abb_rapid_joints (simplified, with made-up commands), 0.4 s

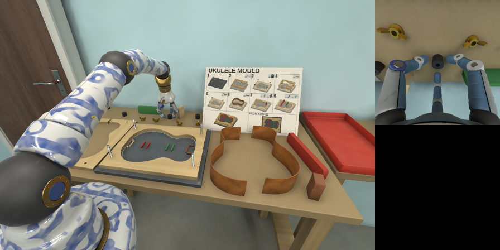R joints -1 64 -5 46 6 60 -63, 738 -11 28, 17 0 -99, 49 87 9, 42, tips 0 -29 146, 25 14 147, -25 15 147. Torso joints 500. Base. Camera -77 -302 463, 84 20 -51, 21 -98 -4
MoveAbsJ [-0.8,64.3,-5.0,46.1,5.6,59.8,-63.4], v10, fine, tool0;
g_MoveTo 42.2;
Set_thumb [0.0,-29.1,146.4];
Set_index [25.3,14.4,146.8];
Set_middle [-25.2,14.5,146.7];
Set_torso [500.2];
Set_base [0.0,0.0,0.0];

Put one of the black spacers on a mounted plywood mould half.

MoveAbsJ [-0.8,65.9,-4.9,45.4,5.5,58.9,-63.4], v30, fine, tool0;
g_MoveTo 42.5;
Set_thumb [0.0,-29.7,146.7];
Set_index [24.7,14.8,146.7];
Set_middle [-25.3,14.5,146.7];
Set_base [0.0,-0.1,0.0];
